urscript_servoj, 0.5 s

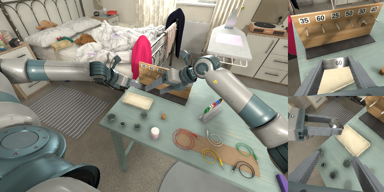R joints 70 -4 -65 83 -101 69 27, 549 315 221, -6 70 -71, 76 -43 -49, 84. L joints 62 88 -77 124 47 -37 -126, 585 467 163, 75 -16 -64, -10 -99 13, 59. Torso joints 686. Camera 108 67 640, 60 43 -67, 59 -81 1
servoj([1.2159, -0.0613, -1.1291, 1.4565, -1.7712, 1.1974, 0.4703]) # right
rq_move(88) # right
servoj([1.0763, 1.5283, -1.3362, 2.1613, 0.8199, -0.6402, -2.1926]) # left
rq_move(137) # left
set_torso([0.686])

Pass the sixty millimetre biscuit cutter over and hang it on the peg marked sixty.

servoj([1.3302, 0.0926, -1.2387, 1.6601, -1.8858, 1.3947, 0.5161]) # right
servoj([1.2341, 1.1776, -1.2891, 1.8019, 1.1362, -1.1958, -2.3788]) # left
rq_move(153) # left
